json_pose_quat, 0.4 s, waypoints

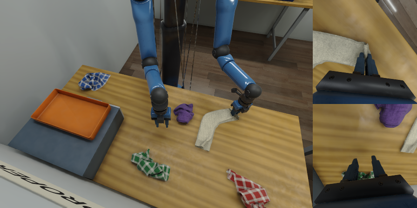R 553 -203 128, 14 3 -99, 24 97 6, 40. L 507 268 16, 1 -5 -100, -7 100 -5, 10. Base. Camera 900 -262 885, -54 5 -84, 16 99 -4
{"right": {"position": [0.553, -0.203, 0.128], "rotation": [0.068, 0.121, 0.990, 0.023], "gripper": 0.040}, "left": {"position": [0.507, 0.268, 0.016], "rotation": [0.002, -0.037, 0.999, -0.023], "gripper": 0.010}, "base": [0.000, 0.000, 0.000]}

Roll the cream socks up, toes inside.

{"left": {"position": [0.507, 0.263, 0.012], "rotation": [-0.001, -0.037, 0.999, -0.023], "gripper": 0.003}}
